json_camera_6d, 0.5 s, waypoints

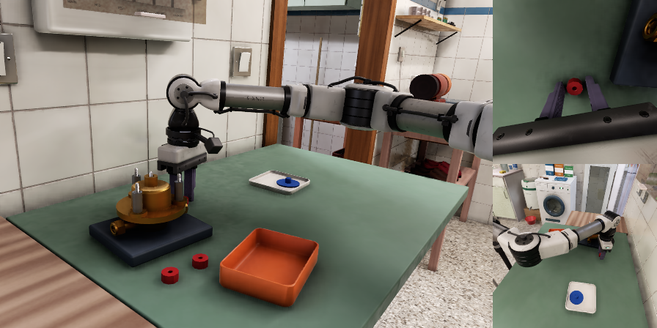R -134 73 815, -6 96 28, -43 23 -87, 36. Base. Camera 1183, 5 -96 -29
{"arm": {"position": [-0.134, 0.073, 0.815], "rotation": [0.902, 0.170, -0.396, -0.428, 0.234, -0.873], "gripper": 0.036}, "base": [0.000, 0.000, 0.000]}

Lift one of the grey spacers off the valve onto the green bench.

{"arm": {"position": [-0.141, 0.028, 0.791], "rotation": [0.903, 0.170, -0.395, -0.426, 0.233, -0.874], "gripper": 0.028}, "base": [-0.001, 0.000, 0.000]}
